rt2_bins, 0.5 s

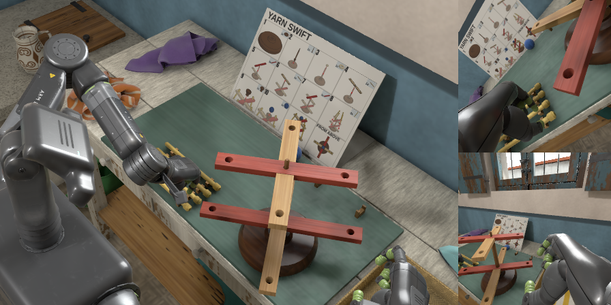R 384 -387 325, 13 70 -71, 94 14 31, 33, tips 15 13 110, 15 80 110, 7 43 74, -10 40 66, -21 39 60. L 403 124 72, 0 14 -99, -100 1 0, 9, tips 15 -30 124, 15 -64 125, 6 -44 74, -10 -40 66, -21 -39 60. Base. Camera -108 -576 1119, 48 50 -72, 73 -69 0

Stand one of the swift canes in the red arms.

0 128 128 128 128 128 128 166 128 128 128 128 128 128 128 128 128 128 128 128 128 128 128 128 130 106 128 128 126 230 128 128 128 128 128 128 128 128 128 128 128 128 128 128 128 128 128 128
